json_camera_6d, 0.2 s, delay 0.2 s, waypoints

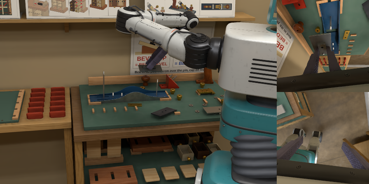R 666 -98 1173, -4 91 42, 96 15 -23, 128. L 50 -121 1486, -62 69 37, 13 56 -82, 24. Base. Camera 682, 4 -91 -42
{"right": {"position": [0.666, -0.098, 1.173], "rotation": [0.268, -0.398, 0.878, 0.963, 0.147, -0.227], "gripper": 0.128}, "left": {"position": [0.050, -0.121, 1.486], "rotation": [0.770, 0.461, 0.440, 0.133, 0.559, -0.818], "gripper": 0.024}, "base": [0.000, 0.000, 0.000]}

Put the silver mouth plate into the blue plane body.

{"right": {"position": [0.667, -0.098, 1.173], "rotation": [0.268, -0.397, 0.878, 0.963, 0.148, -0.226], "gripper": 0.128}, "left": {"position": [0.075, -0.083, 1.481], "rotation": [0.780, 0.476, 0.406, 0.199, 0.427, -0.882], "gripper": 0.000}, "base": [0.000, 0.000, 0.000]}
